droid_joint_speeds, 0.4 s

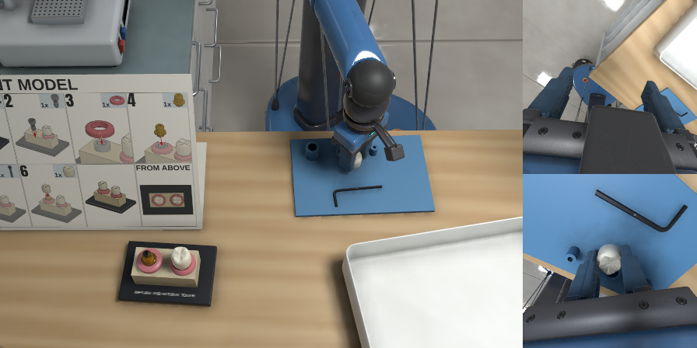R joints 22 -13 111 0 -98 148, 332 -320 31, 0 0 -100, 16 -99 0, 30. L joints -21 48 66 0 -114 21, 638 -2 267, 0 0 -100, 0 -100 0, 94. Torso joints 808. Base. Camera 758 -809 1039, -42 28 -86, 56 83 -1

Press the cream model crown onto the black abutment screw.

[0.06, 0.02, 0.08, 0.00, -0.10, -0.06, 1.00, 0.00, 0.00, 0.00, 0.00, 0.00, 0.00, 0.00, 0.000, 0.000, 0.000, 0.000]
